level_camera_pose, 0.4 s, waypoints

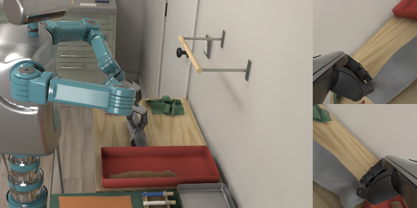R -14 924 1556, 3 100 0, 99 -3 15, 0, tips 15 41 123, 21 55 125, 4 54 124. L -42 923 1748, 3 100 0, -99 3 -15, 0, tips 16 -40 123, 22 -54 125, 4 -53 124. Base. Camera 1019, 3 46 89, 100 -8 0
R497731639503600500599497515000t500500500i500500500m500500500 L489731687503600500401503485000t500500500i500500500m500500500 B500500500

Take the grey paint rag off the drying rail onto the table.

R481745637514599502598486515000t502515494i499489496m500496498 L473745685513599502402513485000t501485494i498511495m500504498
